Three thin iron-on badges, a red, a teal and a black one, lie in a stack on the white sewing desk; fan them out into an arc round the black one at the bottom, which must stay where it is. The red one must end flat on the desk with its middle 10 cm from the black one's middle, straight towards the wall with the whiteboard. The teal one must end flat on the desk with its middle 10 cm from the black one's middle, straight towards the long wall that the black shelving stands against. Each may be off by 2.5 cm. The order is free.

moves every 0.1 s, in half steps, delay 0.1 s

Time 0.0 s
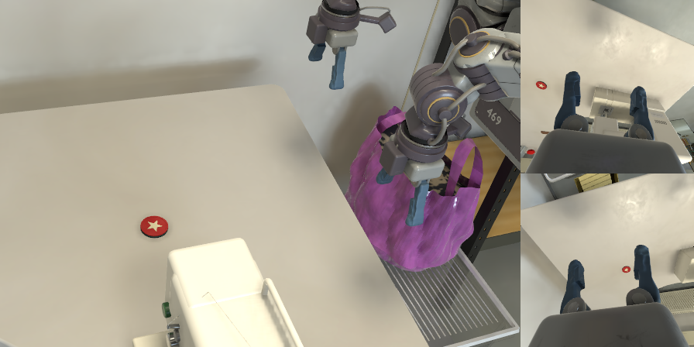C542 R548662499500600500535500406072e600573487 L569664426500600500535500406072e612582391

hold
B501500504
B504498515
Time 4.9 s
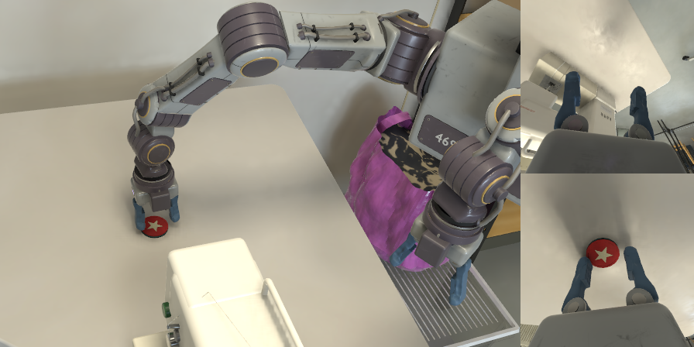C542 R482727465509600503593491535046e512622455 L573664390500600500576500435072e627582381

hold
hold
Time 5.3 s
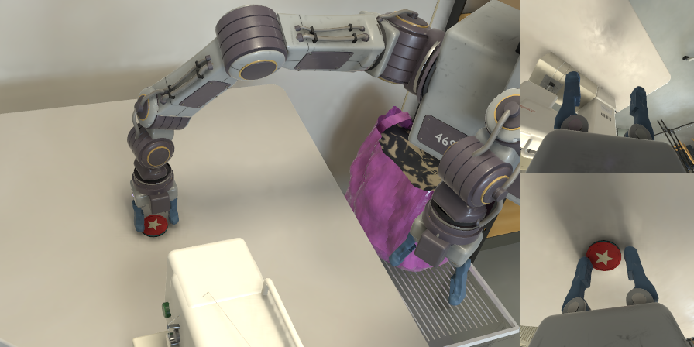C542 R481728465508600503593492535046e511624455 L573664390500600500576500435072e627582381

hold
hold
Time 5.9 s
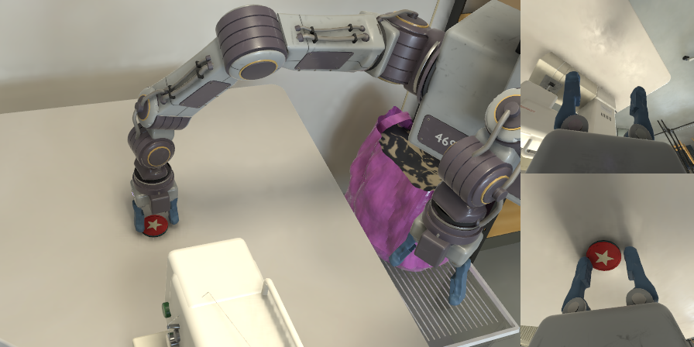C542 R481728465508600503593492535046e511624455 L573664390500600500576500435072e627582381

R499504499
R496502498
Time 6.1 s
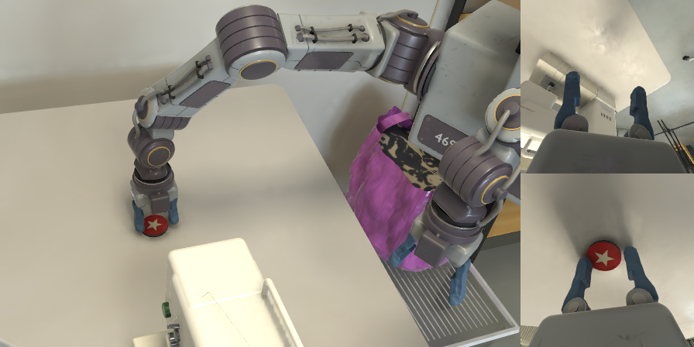C542 R481728465508600503593492535046e511624455 L573664390500600500576500435072e627582381

hold
R497502500
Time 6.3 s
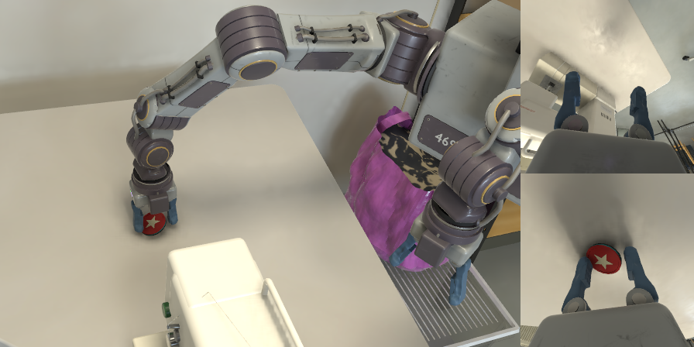C542 R481728465508600503593492535046e511624455 L573664390500600500576500435072e627582381

R499502499
R496502498500500500500
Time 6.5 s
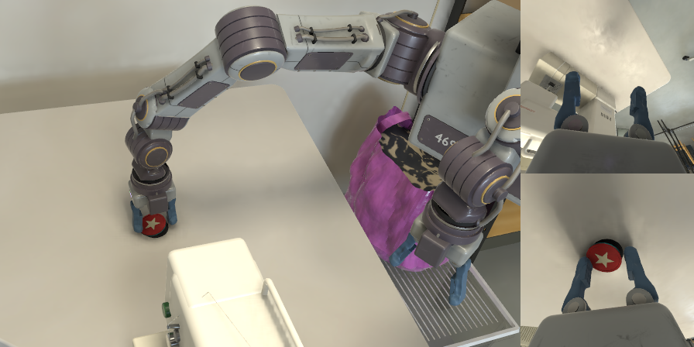C542 R481728465508600503593491535046e511624455 L573664390500600500576500435072e627582381

R496502498
R496502498
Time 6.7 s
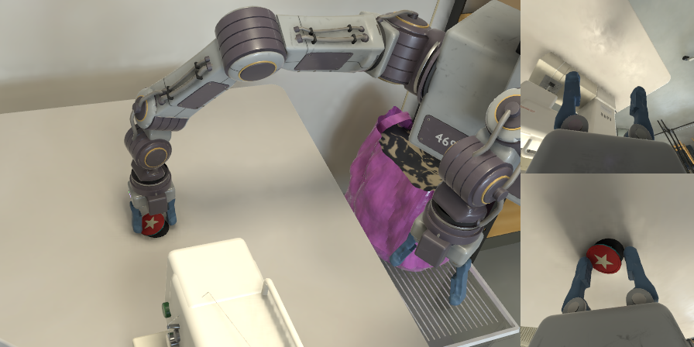C542 R480729465508600503593491535046e511625455 L573664390500600500576500435072e627582381

R496504498
hold
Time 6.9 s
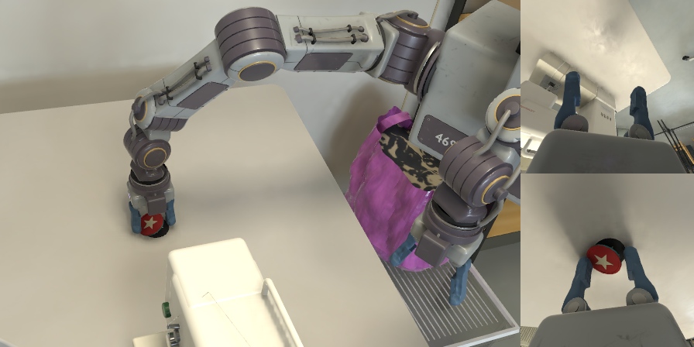C542 R480729465508600503593491535046e511625455 L573664390500600500576500435072e627582381

hold
R500502500
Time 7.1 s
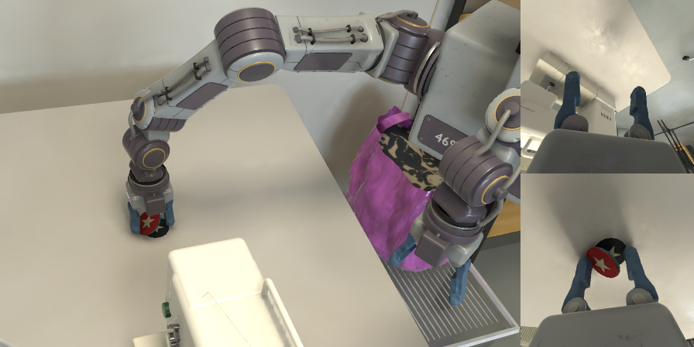C542 R480729465508600503593491535046e511625455 L573664390500600500576500435072e627582381

hold
hold
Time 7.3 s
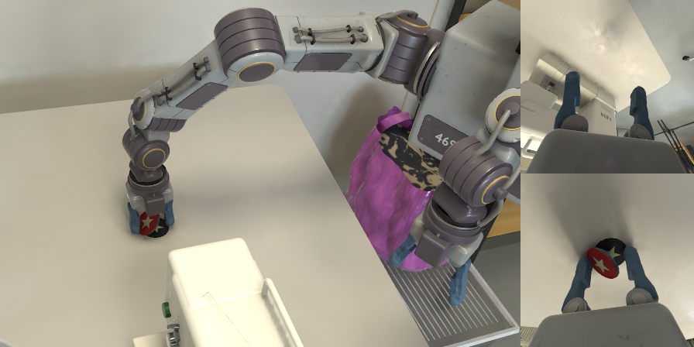C542 R480729465508600503593491535046e511625455 L573664390500600500576500435072e627582381

R499502499500500500496
R496502498
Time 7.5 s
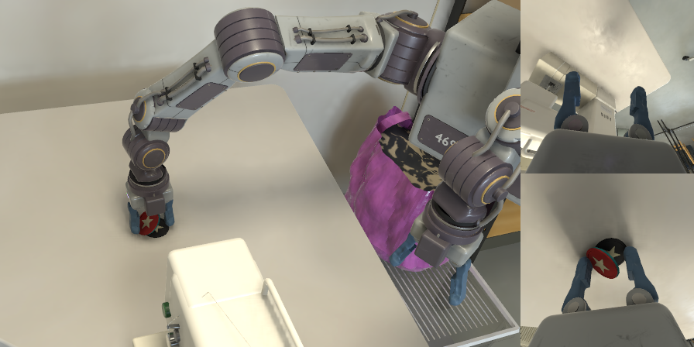C542 R480729465508600503593491535046e511625455 L573664390500600500576500435072e627582381

hold
hold
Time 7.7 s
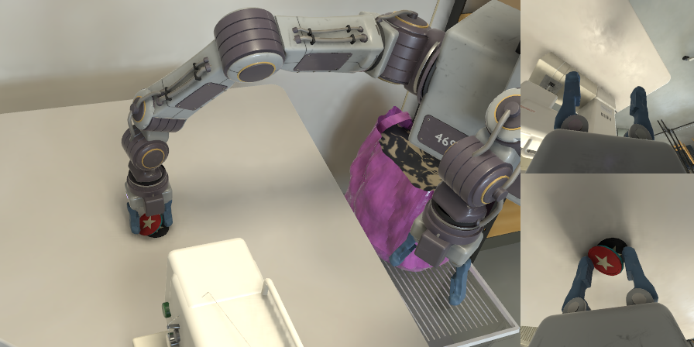C542 R479729465508600503593492535042e511625456 L573664390500600500576500435072e627582381

hold
hold
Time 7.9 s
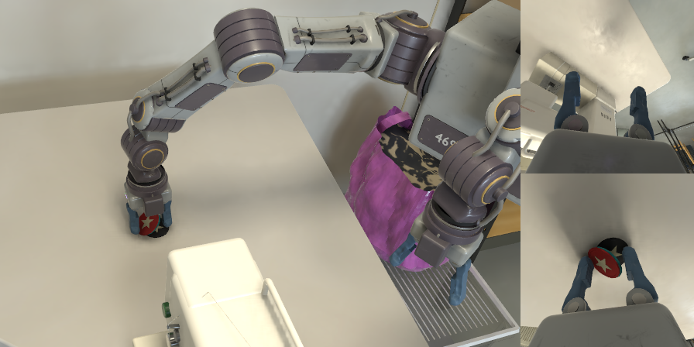C542 R479729465508600503593492535042e511625456 L573664390500600500576500435072e627582381

hold
R496502498
R492502497
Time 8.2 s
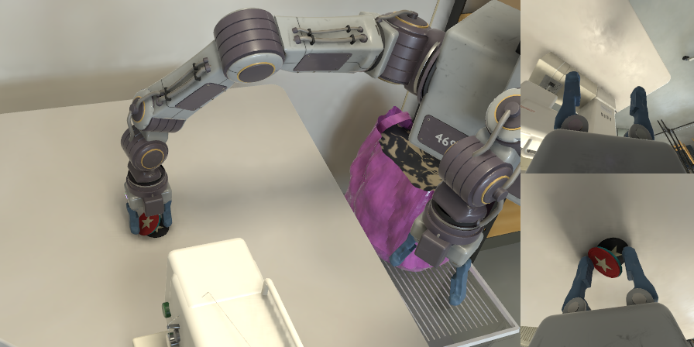C542 R479729465508600503593492535042e511625456 L573664390500600500576500435072e627582381

R483500493
R475500490
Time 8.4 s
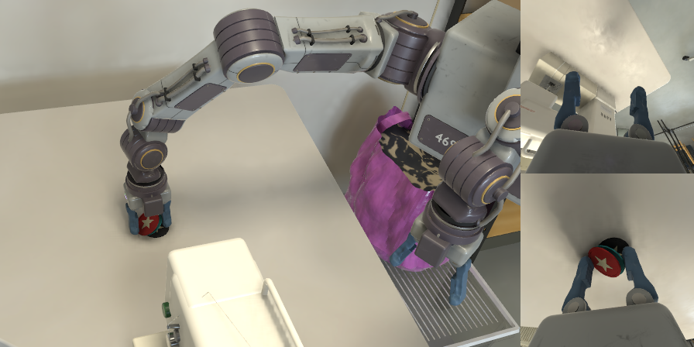C542 R478729464508600503593491535042e510626456 L573664390500600500576500435072e627582381

R464500487
R458500484
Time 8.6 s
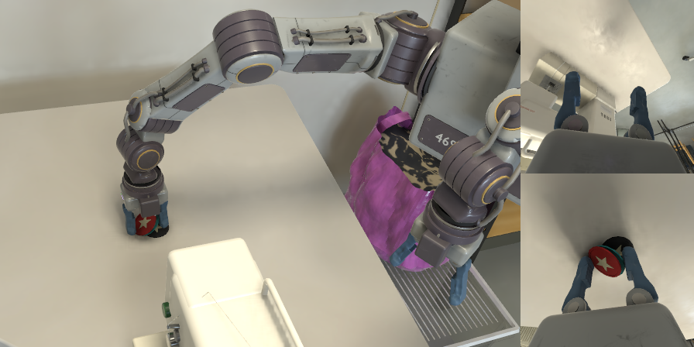C542 R476729463508600503593491535042e510627457 L573664390500600500576500435072e627582381

R456500483
R456500483
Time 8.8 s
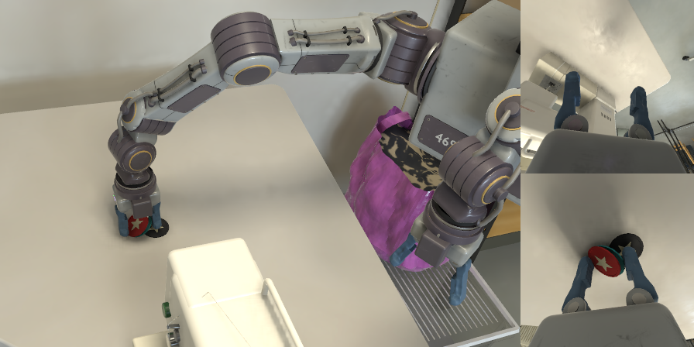C542 R474729463508600503593491535042e510628458 L573664390500600500576500435072e627582381

R464500487
R471500489
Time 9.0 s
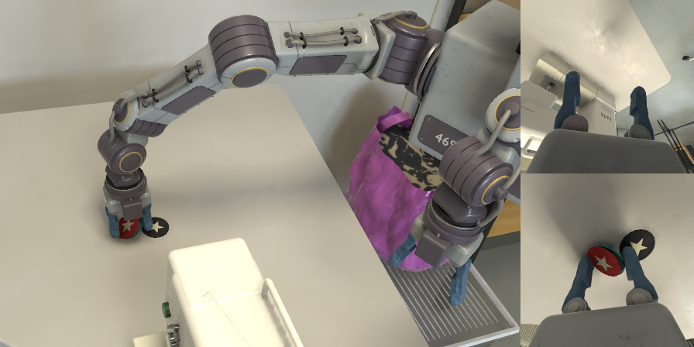C542 R469729461508600503593491535042e509632460 L573664390500600500576500435072e627582381

R483500493
hold
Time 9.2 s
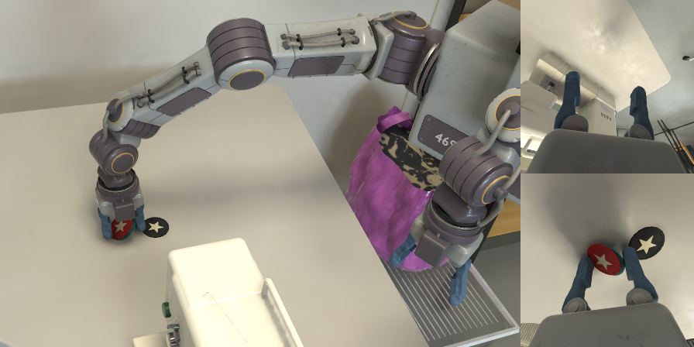C542 R467729460509600503593491535042e508632460 L573664390500600500576500435072e627582381

hold
hold
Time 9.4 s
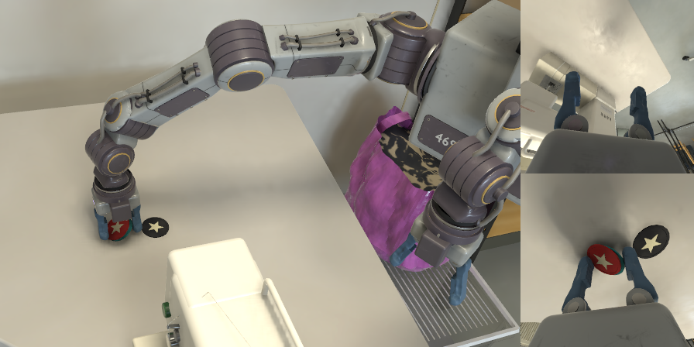C542 R466729460508600503593491535042e508633461 L573664390500600500576500435072e627582381

R501502501500500500506
R503502500
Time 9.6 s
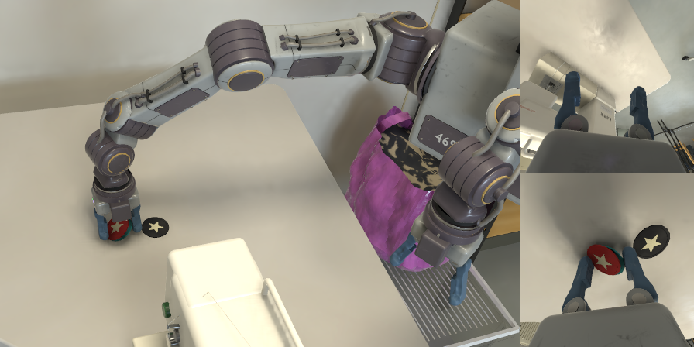C542 R466729460508600503593491535042e508633461 L573664390500600500576500435072e627582381

hold
hold
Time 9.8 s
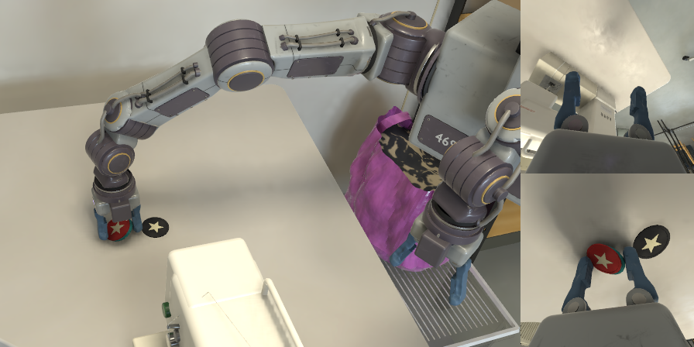C542 R466729460508600503593491535047e508633461 L573664390500600500576500435072e627582381

hold
hold
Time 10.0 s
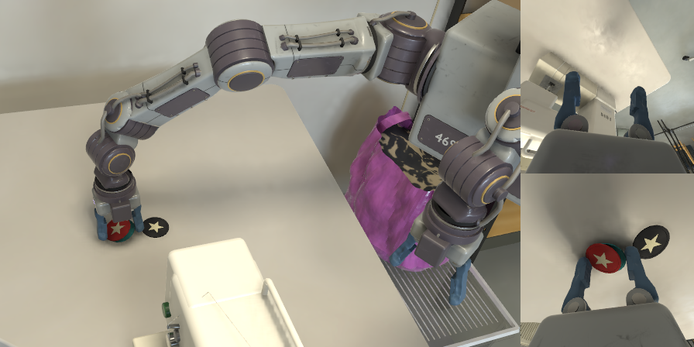C542 R466729460508600503593491535048e508633461 L573664390500600500576500435072e627582381

hold
hold
R501500501500500500503
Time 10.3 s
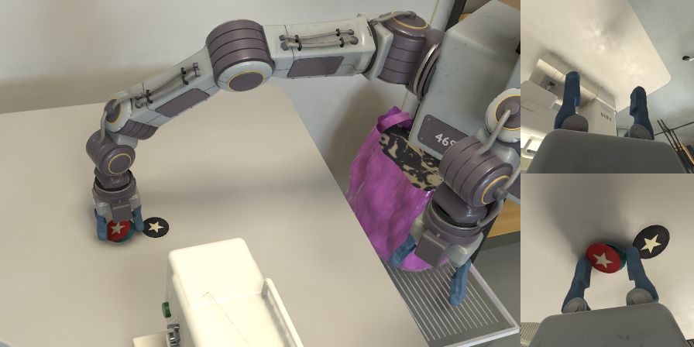C542 R466729460508600503593491535048e508633461 L573664390500600500576500435072e627582381

R504500502
hold
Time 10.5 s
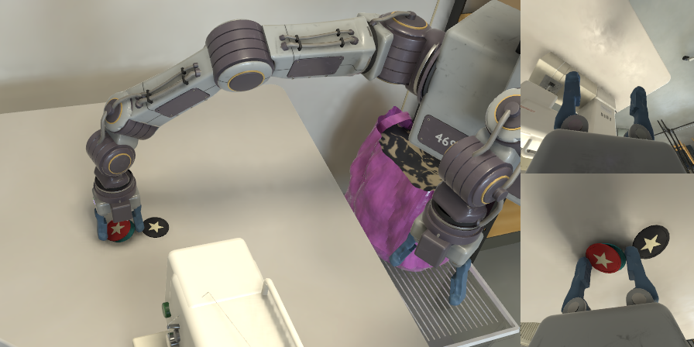C542 R467729460508600503593491535049e508633460 L573664390500600500576500435072e627582381

hold
hold
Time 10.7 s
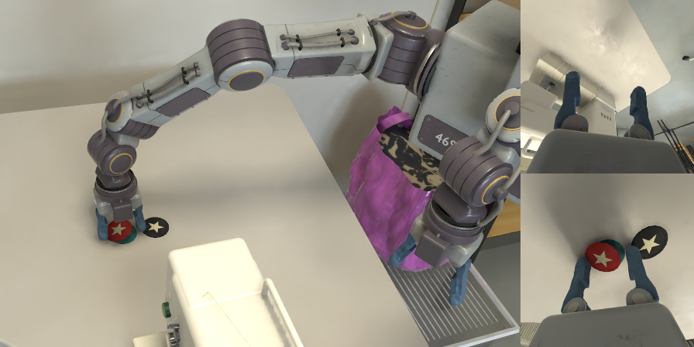C542 R467729460508600503593491535051e508633460 L573664390500600500576500435072e627582381

hold
hold
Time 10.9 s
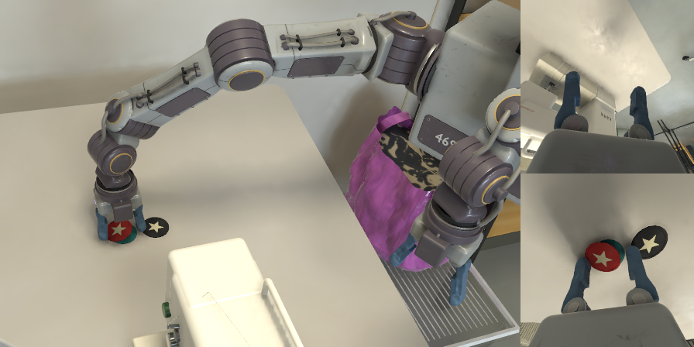C542 R467729460508600503593491535051e508633460 L573664390500600500576500435072e627582381

R500502500500500500490
hold
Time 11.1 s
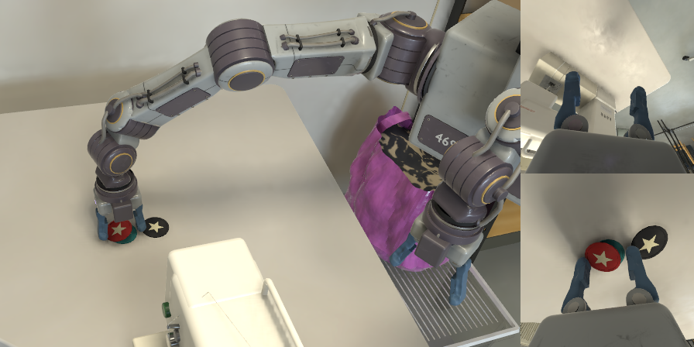C542 R467729460508600503593491535051e508633460 L573664390500600500576500435072e627582381

hold
hold
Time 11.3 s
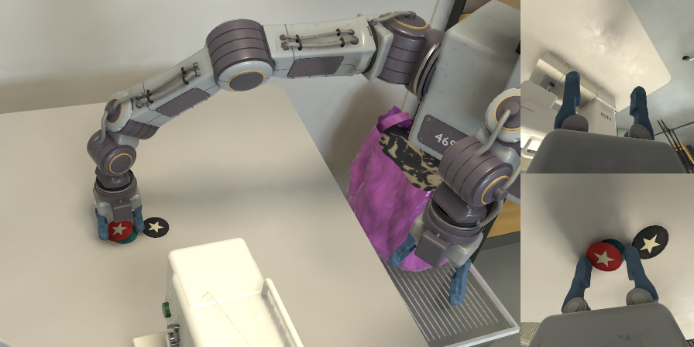C542 R467729460508600503593491535042e508633460 L573664390500600500576500435072e627582381

hold
hold
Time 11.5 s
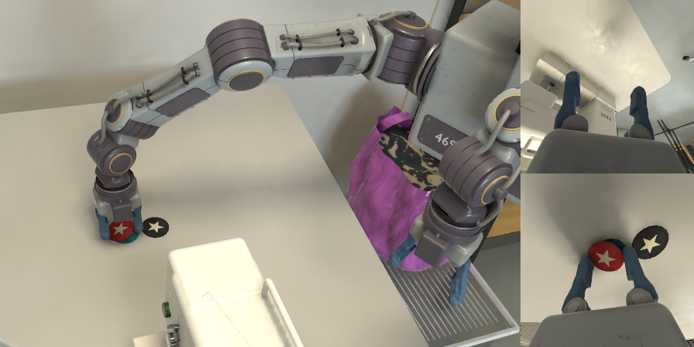C542 R467729460508600503593492535042e508633460 L573664390500600500576500435072e627582381

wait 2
R497500500
R492500497
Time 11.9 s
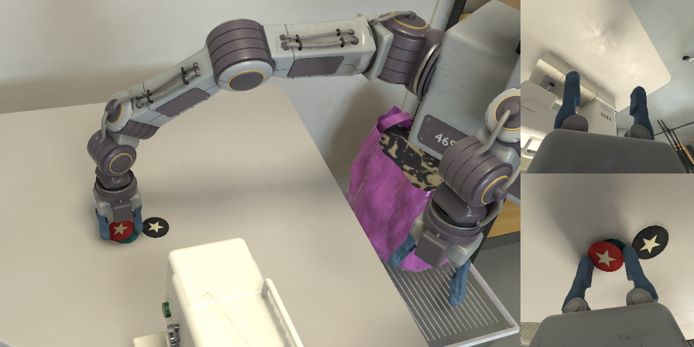C542 R467729460508600503593492535042e508633460 L573664390500600500576500435072e627582381

R479500492
R467502487
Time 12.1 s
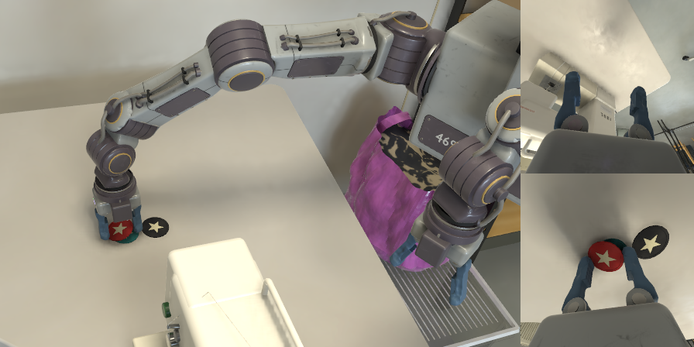C542 R466729460508600503593491535041e508633461 L573664390500600500576500435072e627582381

R457502482
R450502480
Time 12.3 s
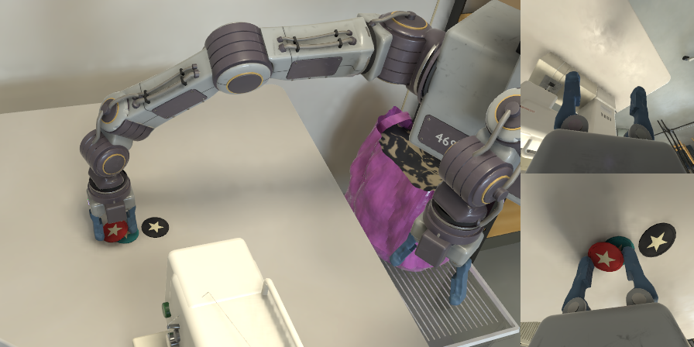C542 R463729458508600503593491535041e508635462 L573664390500600500576500435072e627582381

R456502483
R464500490
